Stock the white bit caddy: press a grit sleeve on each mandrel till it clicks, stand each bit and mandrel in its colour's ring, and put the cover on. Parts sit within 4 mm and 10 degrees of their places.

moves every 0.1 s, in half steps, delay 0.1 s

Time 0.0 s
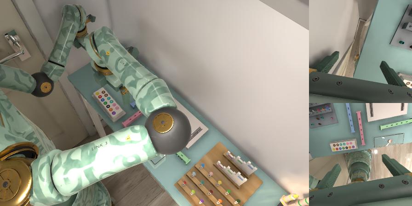C560 R469675362500600500572500430110e508614302 L424721442499600500572501430110e397694381

hold
R499494499 L500494500
R499482499e496480496 L500482500e496484501
R499466499e491462494 L499466499e487468504
R497454497501500499500e489450494 L497452497501500499500e489454503
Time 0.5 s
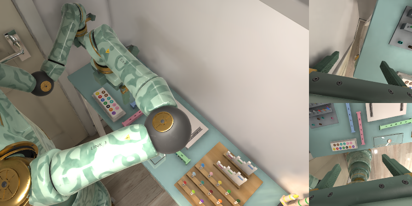C560 R469673362499600500572501430110e508613301 L424719443499600500572501430110e397692381

R497446497e487446493 L497444497e504444493
R500448500e489446494 L499448499e510442493
R500454500e489452494 L500452500e503448497
R500458500e490456496 L500458500e494454503
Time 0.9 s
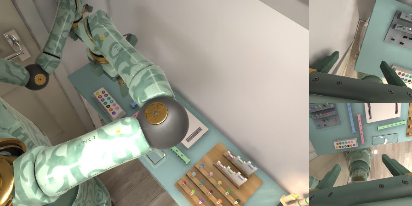C560 R469661361500600501572501430110e505601300 L424707442500600501572501430110e397681380

R499460499e492456497 L500460500e489458506
R499460499e492456497 L499460499e489458506
R500458500e492456497 L499458499e490456504
R500458500e492456497 L500458500e490456504
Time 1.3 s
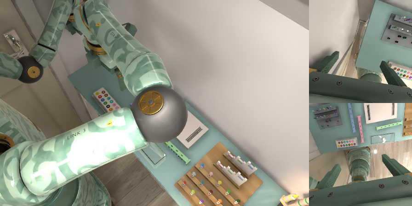C560 R469652361500600500572500430110e503591299 L424698442500600501572501431110e395671381

R500462500e493458499 L500464500e489458506
R500474500e494464500 L499474499499500501500e483464506
R500488500e497478500 Le487480504
R500498500499500501500
